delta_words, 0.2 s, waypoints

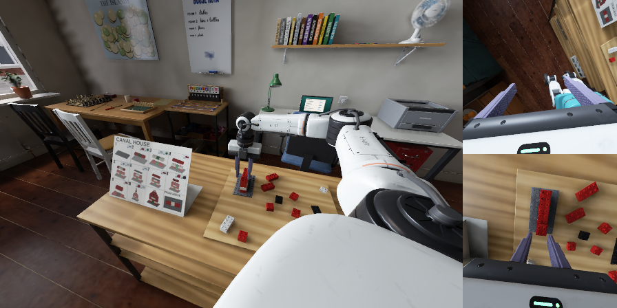R 54 467 539, 0 100 0, 96 0 -27, 41. L -386 104 -96, 0 100 0, 65 0 76, 128. Base. Head -49 33. Camera 598, 0 55 84, 100 0 0

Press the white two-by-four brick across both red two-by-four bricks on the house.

R left 17 up 7 near 44 ccw 2 close 12 L down 1 B500500500 E501500
